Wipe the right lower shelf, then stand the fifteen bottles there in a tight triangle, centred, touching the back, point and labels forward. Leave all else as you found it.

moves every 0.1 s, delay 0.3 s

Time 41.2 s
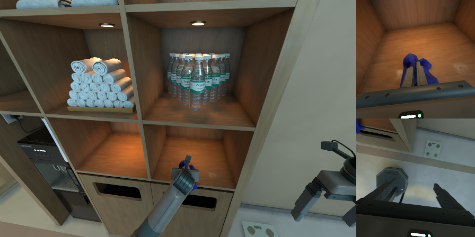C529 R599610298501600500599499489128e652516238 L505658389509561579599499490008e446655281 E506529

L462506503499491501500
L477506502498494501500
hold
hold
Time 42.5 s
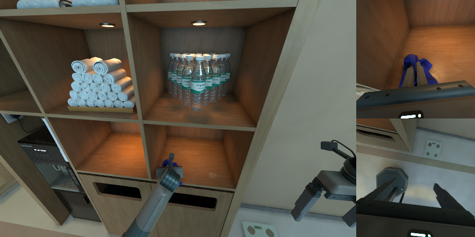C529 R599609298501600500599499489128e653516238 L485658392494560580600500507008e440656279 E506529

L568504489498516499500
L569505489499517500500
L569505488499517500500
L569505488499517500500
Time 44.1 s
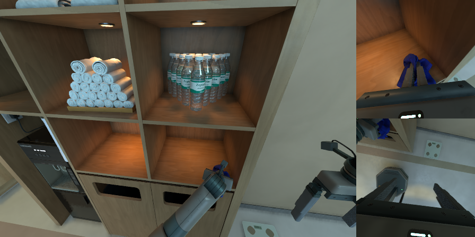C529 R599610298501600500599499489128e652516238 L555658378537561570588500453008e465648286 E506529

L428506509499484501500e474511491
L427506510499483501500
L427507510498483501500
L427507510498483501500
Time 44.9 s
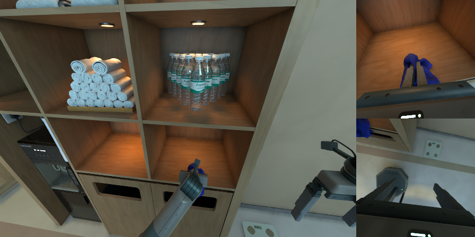C529 R599609298501600500599499489128e652516238 L517658382516561578598499480008e451655280 E506529

L429506510498483501500
L437506508498485501500
L449506506499488501500e486501499
L464506503499491501500
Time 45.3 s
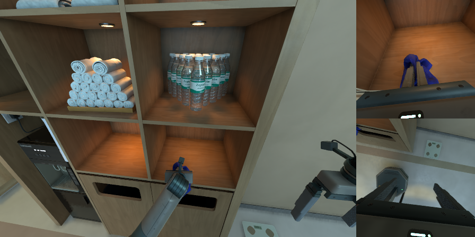C529 R599609298501600500599499489128e652516238 L496658386503561579600499497008e443657278 E506529

L477506501
L487506500
L492506500498498501500
hold
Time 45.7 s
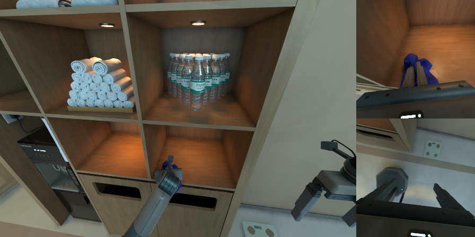C529 R599609298501600500599499489128e652516238 L482658388494560579600499508008e438657277 E506529

hold
hold
L497498496497500500500
L499488492495503500500
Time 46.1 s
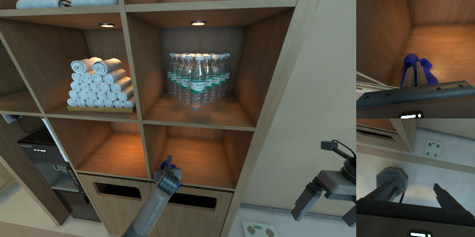C529 R599609298501600500599499489128e652516238 L480658388493561579600500510008e438657277 E506529

L501473483493507500500
L504460473491511500500
L505457457489516500500e494492517
L503462444488519500500e490494512
L497471435488521501500e484497505
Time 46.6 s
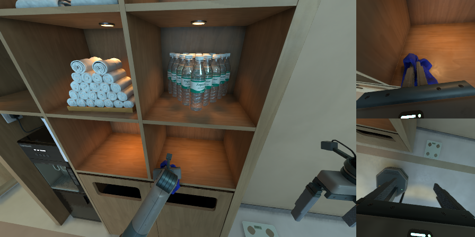C529 R599609298501600500599499489128e652516238 L480655386495564577600500507008e438657278 E506529

L489478434489520502500
L471485445491516502500
L454489460493510502500e461499498
L438493479495502501500e452497496
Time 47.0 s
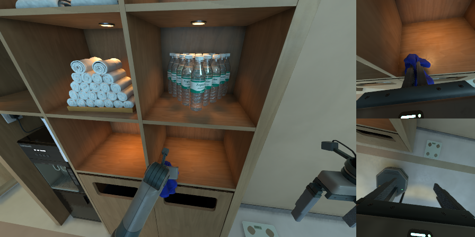C529 R599609298501600500599499489128e652517238 L482643371508572569599500488008e435655282 E506529

L429495494498497500500e449496493
L424497503499493500500
L422498507501492500500
L422498508501491501500
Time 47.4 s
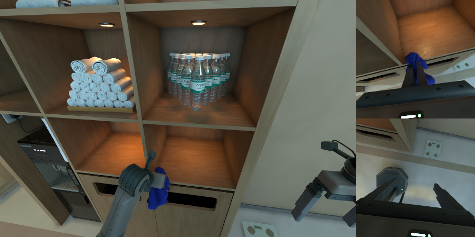C529 R599609298501600500599499489128e652517238 L470639357515578561597500476008e425655281 E506529

L421498509501491501500
L421498509501491501500
L421498511502491500500
L423498516502491500500
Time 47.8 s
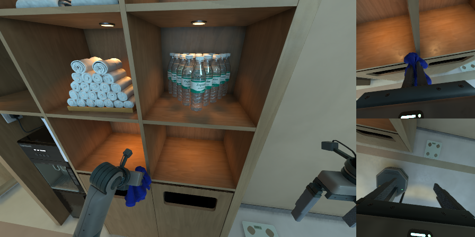C529 R599609298501600500599499489128e653517238 L446638359511578562599499483008e409654277 E506529

L428498524502491500500
L438498538503491500500
L451498552504492501500
L467498564504493501500
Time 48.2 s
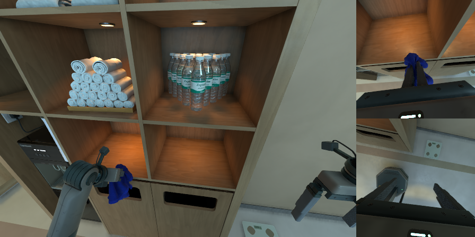C529 R599609298501600500599499489128e653517238 L422638363505577563600500492008e395651271 E506529

L479499571504494501500e510487540
L488499574505495501500e516486544
L493501574505496500500e519486543
L495508569505497500500
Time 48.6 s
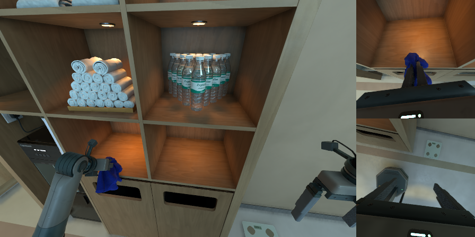C529 R599609298501600500599499489128e653517238 L405638378500576565600500501008e390647276 E506529

L496518562504497501500
L499532547
L500540532
L501540518502499500500
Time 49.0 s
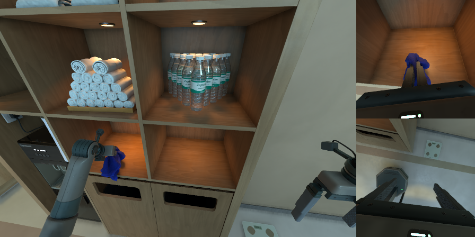C529 R599610298501600500599499489128e653517237 L401639401497573568600500505008e394642289 E506529

L502533509
L502521503
hold
hold
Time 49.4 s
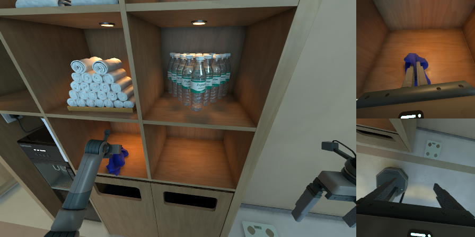C529 R599610298501600500599499489128e653517237 L400650414495572570600500507008e398642292 E506529

hold
hold
hold
L500499499500500500540
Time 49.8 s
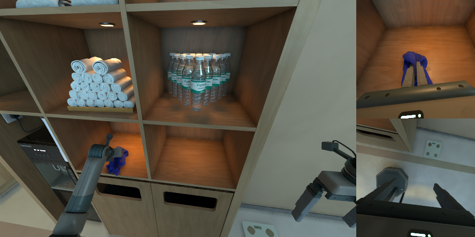C529 R599610298501600500599499489128e653517237 L401655415495571570600500507008e400643290 E506529

L500499500500500500540
L499499500500500500540
L499499499500500500515
hold
hold
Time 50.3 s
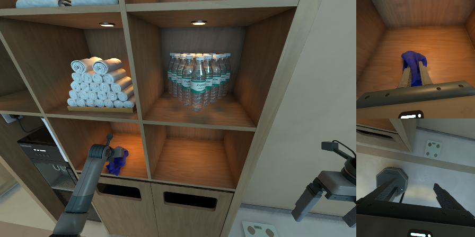C529 R599610298501600500599499489128e653517237 L401655415495571570600500507038e400643290 E506529

L500496498
L500488496
L500477491
L501464486
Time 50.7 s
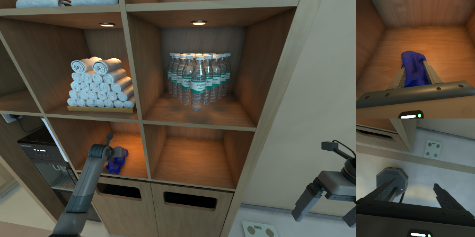C529 R599610298501600500599499489128e653517237 L401655415495571570600500507053e399643290 E506529

L504460476499501500500
L508465465499502500500
L513475452497504500500
L517484441497505500500
